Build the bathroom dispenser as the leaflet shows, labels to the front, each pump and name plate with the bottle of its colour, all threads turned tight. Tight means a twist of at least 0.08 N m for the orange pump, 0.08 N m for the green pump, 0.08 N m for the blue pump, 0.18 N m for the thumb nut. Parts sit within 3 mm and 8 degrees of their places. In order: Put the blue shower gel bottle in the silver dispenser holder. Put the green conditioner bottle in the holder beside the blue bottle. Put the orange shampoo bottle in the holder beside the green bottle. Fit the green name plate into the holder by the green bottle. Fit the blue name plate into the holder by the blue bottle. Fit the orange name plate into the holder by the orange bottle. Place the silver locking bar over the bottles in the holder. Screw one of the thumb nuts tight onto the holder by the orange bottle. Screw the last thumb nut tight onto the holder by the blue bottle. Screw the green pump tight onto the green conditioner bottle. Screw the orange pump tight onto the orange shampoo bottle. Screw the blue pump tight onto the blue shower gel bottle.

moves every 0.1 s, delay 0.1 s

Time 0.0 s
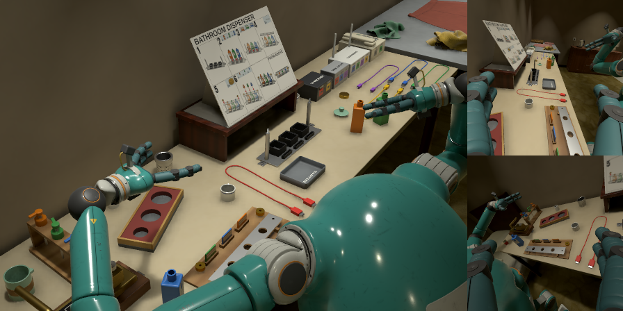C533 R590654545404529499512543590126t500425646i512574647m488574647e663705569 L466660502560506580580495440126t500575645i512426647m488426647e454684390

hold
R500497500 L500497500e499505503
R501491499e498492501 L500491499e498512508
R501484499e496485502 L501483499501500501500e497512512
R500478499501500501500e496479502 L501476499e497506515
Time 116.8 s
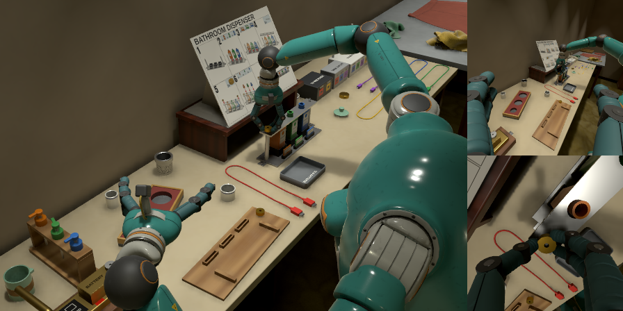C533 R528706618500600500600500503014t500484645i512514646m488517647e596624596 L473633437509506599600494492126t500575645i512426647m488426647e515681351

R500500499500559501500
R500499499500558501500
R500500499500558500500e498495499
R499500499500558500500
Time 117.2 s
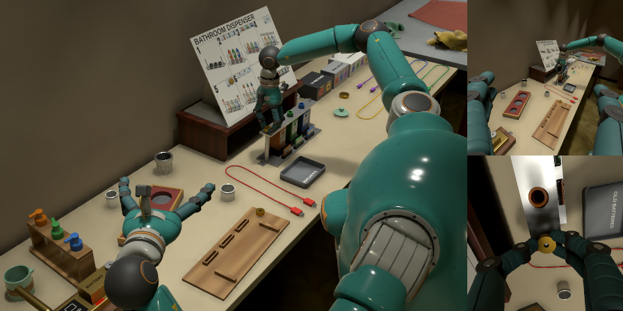C533 R529706619500600500566500425014t500484645i512514646m488517646e596623596 L473634437509506599600494492126t500575645i512426647m488426647e515681351

R499499499501558501500
R500499499501558501500
R499500499500559501500e499495499
R499500499500559501500
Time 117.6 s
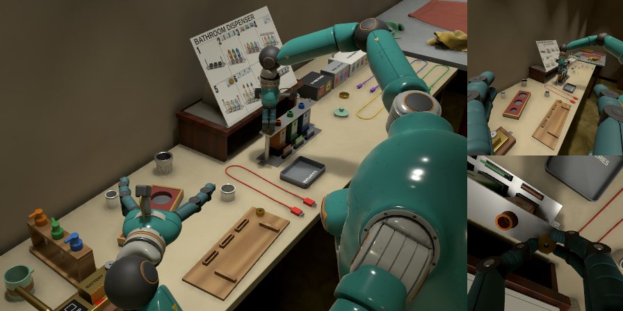C533 R529706619500600500485500401014t500484645i512514646m488517646e596622596 L473634437509506599600494492126t500575645i512426647m488426647e515681351

R499499499501558501500
R499500499501558500500
R499500500500558500500e497495498 Le499500500
R499499500500555501500
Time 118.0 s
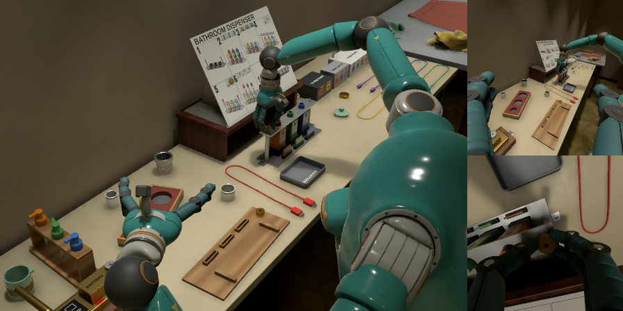C533 R529706618500600500414500448014t500484645i512514646m488516646e595620595 L473634437509506599600494492126t500575645i512426647m488426647e515681351

R499499500501534501500
R499500500501512500500
hold
R500499501500500500500
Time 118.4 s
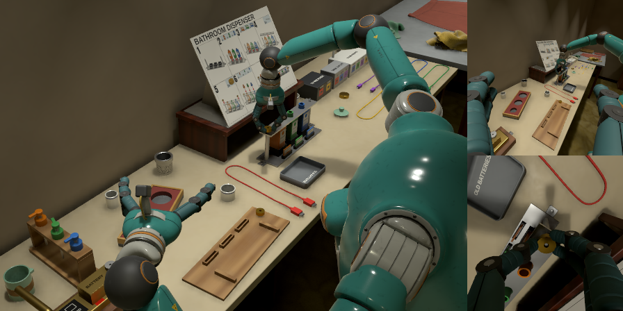C533 R529706618500600500400500498014t500484645i512514646m488516646e595619595 L473633437509506599600495492126t500575645i512426647m488426647e515681351

hold
Rt500519492i500487495m500483494
Rt500507497i500495498m500494498
Rt500499500i500501500m500501500
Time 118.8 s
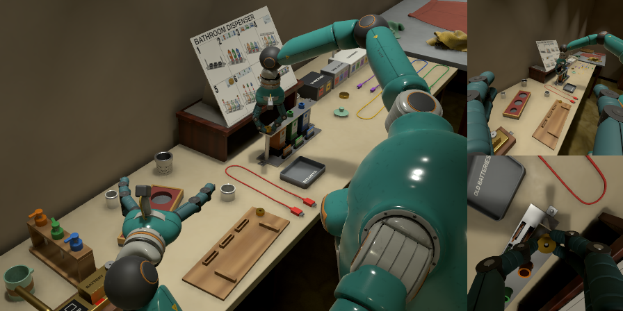C533 R529706618500600500400500499015t500484645i512514646m488517647e595619595 L473633437509506599600495492126t500575645i512426647m488426647e515681351

Rt500498500i500502500m500502500
R500500500t500498500i500503500m500503500
Rt500497500i500504500m500504500
Rt500495500i500507500m500505500
Rm500503500
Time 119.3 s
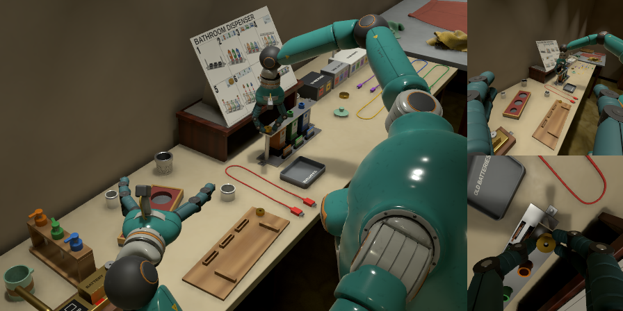C533 R529706618500600500400500498022t500480645i512518646m488520647e595619595 L473634437509506599600495492126t500575645i512426647m488426647e515681351

hold
hold
R500500500500496500500
R500500501500476499500
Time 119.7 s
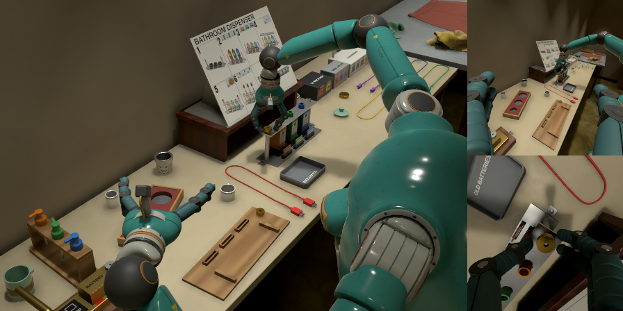C533 R529706618500600500400500498031t500476645i512523646m488523647e595619595 L473634437509506599600494492126t500575645i512426647m488426647e515681351

R500500501500454499500
R499500501499444500500
R500500501499442500500
R500500501500442499500e499501501
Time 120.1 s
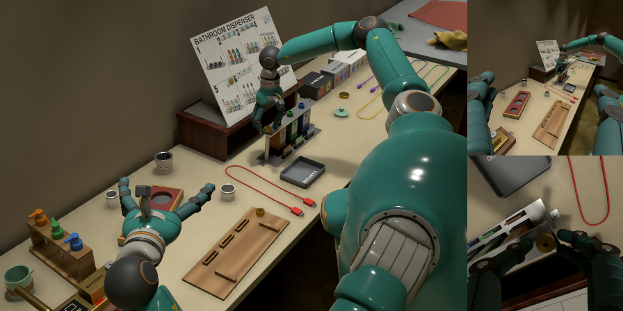C533 R529706618500600500417500445031t500475645i512524646m488523647e595621595 L473634437509506599600494492126t500575645i512426647m488426647e515681351

R499500500500442499500
R498500500500442500500
R499501500500441500500
R499500500500441499500
